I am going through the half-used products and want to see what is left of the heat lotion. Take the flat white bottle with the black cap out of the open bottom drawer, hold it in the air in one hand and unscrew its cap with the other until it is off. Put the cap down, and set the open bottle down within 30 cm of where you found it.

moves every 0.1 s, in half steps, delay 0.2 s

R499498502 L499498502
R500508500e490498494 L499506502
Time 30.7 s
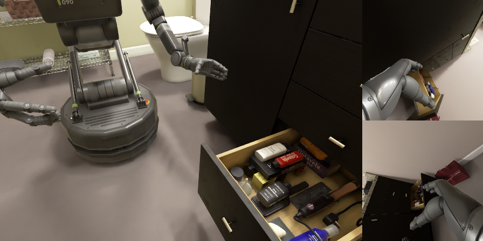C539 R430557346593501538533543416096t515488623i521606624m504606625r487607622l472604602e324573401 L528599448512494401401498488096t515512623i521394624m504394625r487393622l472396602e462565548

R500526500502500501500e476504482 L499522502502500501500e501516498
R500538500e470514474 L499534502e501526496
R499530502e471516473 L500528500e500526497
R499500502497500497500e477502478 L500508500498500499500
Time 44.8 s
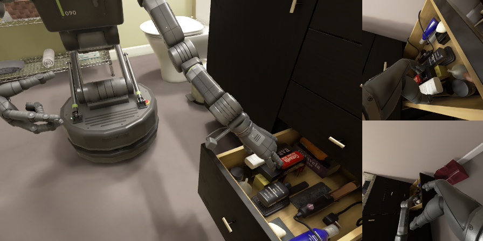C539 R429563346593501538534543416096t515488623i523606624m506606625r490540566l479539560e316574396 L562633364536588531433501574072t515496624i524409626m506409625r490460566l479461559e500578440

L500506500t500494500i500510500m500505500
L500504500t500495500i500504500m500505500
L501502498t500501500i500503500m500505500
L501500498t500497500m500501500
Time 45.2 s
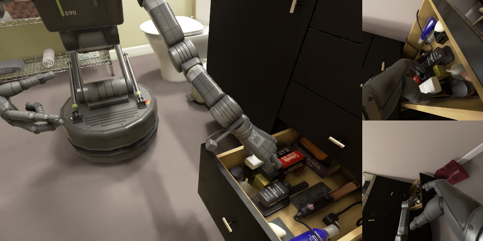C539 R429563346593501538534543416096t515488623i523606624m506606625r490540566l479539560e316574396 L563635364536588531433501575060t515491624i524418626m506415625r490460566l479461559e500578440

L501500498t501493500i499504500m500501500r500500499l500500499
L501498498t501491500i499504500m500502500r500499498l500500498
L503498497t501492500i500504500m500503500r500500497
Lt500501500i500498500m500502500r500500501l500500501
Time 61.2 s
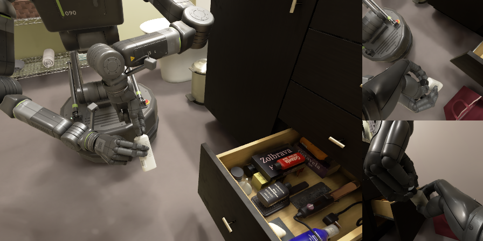C539 R469619361591540511533445423019t515532624i524565625m506566625r490542556l478542551e349590399 L467606368523584450507448415013t515469624i523443625m506440625r490460565l479461558e509548422

L499496502494478510500t502478492r500500497
L499498502489462522500m499513494r500500497l500500498
L499498502485444534500r500499497l500500498
L499498502480428543500
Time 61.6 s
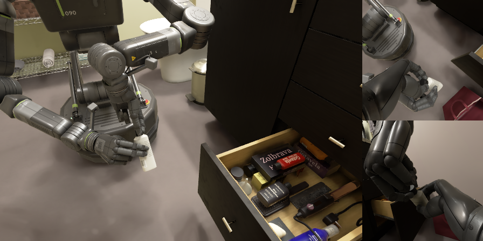C539 R469619361591540511533445423019t515532624i524565625m507566625r490542556l478542551e349590399 L467606368524584451518446417012t515468624i523443625m506440625r490460561l479461555e511550424

L499496502477420549500t505478492r500499497l500499498
L499496502476416550500t508475490i498510496m500516492
L500496500476414550500t511472488i498511495m500519490r500499498l500499498
L500496500475412552500t514469486i498511495m499521489l500499499e529540587
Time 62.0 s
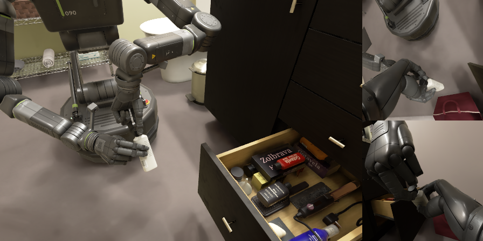C539 R469619361591540511534445423019t513533624i524565625m507567626r490542556l478542551e349589399 L467606368523584451569450447010t509467623i523446624m506438626r490459558l478460553e519558437

L500494500473412551500i498509496m497523488r500499499l500499499
L500494500473414551500t517469486i497508497m493526487r500499499l500499499
Rt506527489m499481492r500501500 L497494500475412552500t519469486i498507497
L497494500475412552500
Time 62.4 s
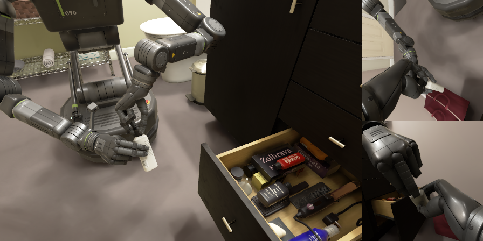C539 R469619361591540512534445423019t514534624i524567626m507568627r490542556l478542551e349589399 L467606368523584451597476505007t506465622i523450623m505437626r490458557l478459551e523566455

L497496500476414550500t510474490i498510496m499519491r500499499
Rt503528488i498482494m498484493 L497498500476414550500t503474490i496513495e408602585
L497498500476414550500t500471487i495516493m498517490
L496498502476414550500t499468485i495518491m498518489
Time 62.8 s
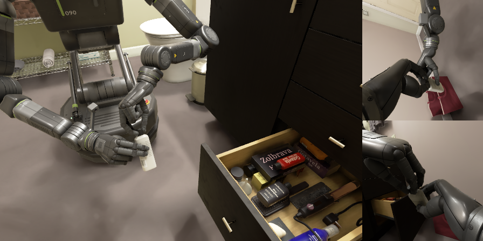C539 R469619361591540511534445423019t516532624i524566626m507566626r490543556l478542551e349589399 L467605368522584451578515561009t522467624i525443625m507442626r490457556l478458551e514582472

L499498502478420545500m500517490
L500500503482432537500t498470486i496519491m502515491
L499500502487446528500t496470486e376534524
Rt503530487m500486494 L499500502490466518500t494474489i498519492m502513493e434514507
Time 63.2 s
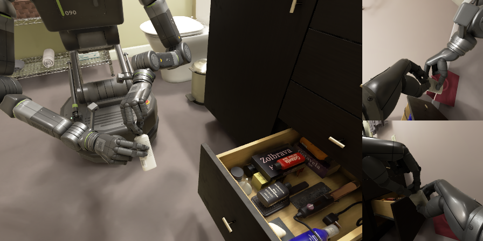C539 R469619361591540511533445423019t516532624i524566626m506566625r490543556l478542551e349589399 L467605368522584450524544586006t523465623i524442625m502445624r490457555l478458551e482599485

L493500502495484509500t489471487i500522491
Lt489468486
Lt491471487i494517493
L497498500t493478491i493509496m500512493
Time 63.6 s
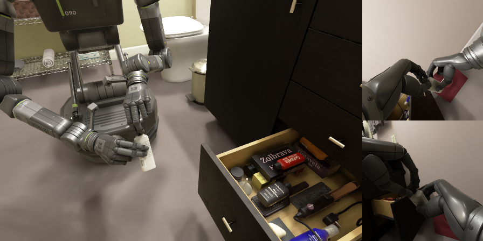C539 R469619361591540511533445423019t516531624i524565625m506565625r490543556l478542551e349590399 L467606368523584450501551586008t522467624i528444625m506444625r490457555l478458551e473601486

Li494508497m500514493
Li496511496m500515492
Lt499476491
L500496497
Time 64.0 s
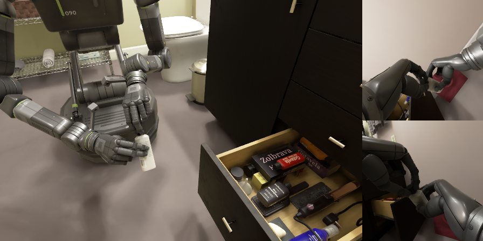C539 R469619361591540511533445423019t516531624i524565625m506565625r490543556l478542551e349590399 L467605368523584450501551586010t516467624i524444625m506441626r490457555l478458551e473601486

Lt499475490i497512495m500516492
Lt499474490
Lt500471488i497514494m500518491
Lt500469486i497515493m499518490
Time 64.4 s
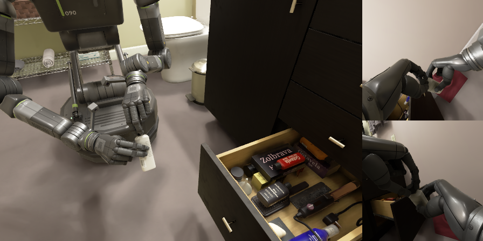C539 R469619361591540511533445423019t516532624i524565625m506565625r490543556l478542551e349590399 L467605368523584450501551586010t516468624i523444625m506441626r490457555l478458551e473601486

Lt500475491i498511496m498514493
Lt501490497i499503499m497507497
Lt503500500i500497501m499501500
Lt503501500i500496501m499500500
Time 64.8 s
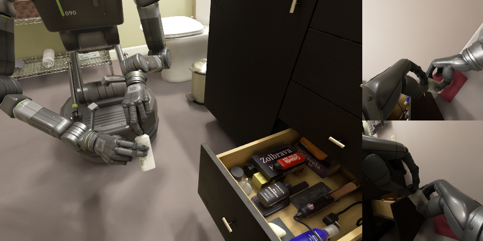C539 R469619361591540511533445423019t517532624i524565626m506565625r490543556l478542551e349590399 L467605368523584450502551586010t512469624i523447624m508440626r490457555l478458551e473601486

Lt502501500i500496501m499499500
Lt502501500i500496500m499498499
Lt501505500i500491500m500494499r500501502l500501501
Lt501509500i501484500m500490499
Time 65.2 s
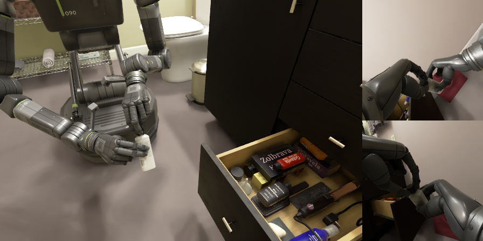C539 R469619361591540511533445423019t516532624i524565626m506565625r490543556l478542551e349590399 L467605368523584450502551586015t515471624i523443625m507438627r490457555l478458551e473601486

Lt500508500i500488500m500493500r500501505l500501504
Lt500502500i500494500r500501504l501501503
Rt502530487m499487495 Li499500500r500501506l501501506
Li500501500r500501505e510498498
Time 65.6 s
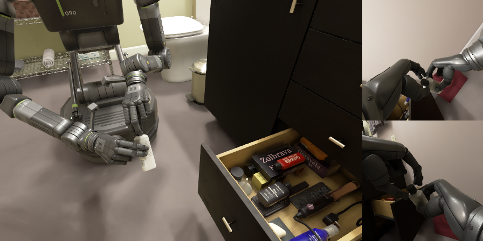C539 R469619361591540511533445423019t516531624i524565625m506565625r490543556l478542551e349590399 L467605367523584450502551586035t516479624i524429625m506430626r490458559l478460553e473601486

Lt499498500r500501505l501501504
Lr500500502l500500502e514498496
L499498502500502500500r500500501
L500498503504514493500l500500501
